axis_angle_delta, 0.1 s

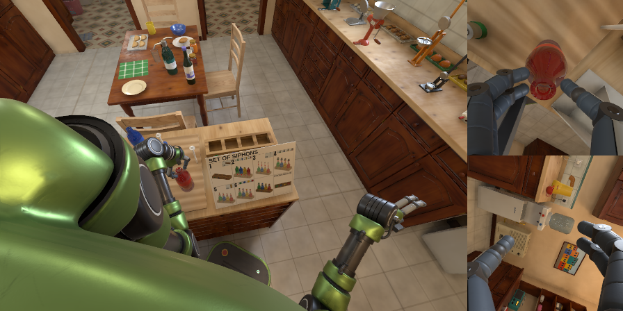R 514 -436 300, 64 -73 -24, 42 7 90, 80, tips 0 -49 146, 12 48 147, -12 48 147. L 324 426 192, -6 2 -100, 94 -34 -6, 38, tips 0 28 145, 12 -27 146, -12 -27 146. Base. Camera 94 31 934, 47 24 -85, 45 -89 0

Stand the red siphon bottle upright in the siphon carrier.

right gripper: 8.0; thumb: 0.0 0.1 0.0; index: 0.0 0.1 0.0; middle: 0.0 0.1 0.0
left position: 0.0 0.0 0.0; gripper: 3.0; thumb: 0.0 -0.5 0.0; index: 0.0 0.4 0.0; middle: 0.0 0.4 0.0
base: 0.0 0.0 0.0
